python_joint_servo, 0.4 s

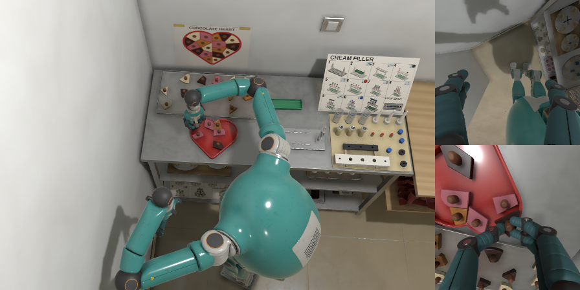R joints 81 72 -42 109 86 -101 8, 489 -263 870, 0 -1 -100, 69 73 0, 6, tips 0 -12 145, 12 12 147, -12 11 146. L joints 108 84 -39 137 -55 105 -3, 309 208 1023, 0 0 -100, 0 -100 0, 126, tips 0 75 145, 12 -74 147, -12 -74 147. Torso joints 387. Base. Camera -99 534 2661, 22 -38 -90, -86 -51 0
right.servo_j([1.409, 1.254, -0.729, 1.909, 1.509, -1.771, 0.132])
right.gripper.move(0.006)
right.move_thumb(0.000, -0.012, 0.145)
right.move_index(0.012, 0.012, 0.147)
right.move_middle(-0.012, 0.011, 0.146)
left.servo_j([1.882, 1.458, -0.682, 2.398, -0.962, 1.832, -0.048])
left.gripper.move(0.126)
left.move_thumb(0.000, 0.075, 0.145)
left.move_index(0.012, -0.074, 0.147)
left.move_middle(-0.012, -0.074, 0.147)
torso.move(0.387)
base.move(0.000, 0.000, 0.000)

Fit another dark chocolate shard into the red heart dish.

right.servo_j([1.391, 1.252, -0.728, 1.896, 1.513, -1.754, 0.134])
right.gripper.move(0.000)
right.move_thumb(0.000, -0.003, 0.142)
right.move_index(0.012, 0.004, 0.144)
right.move_middle(-0.012, 0.004, 0.144)
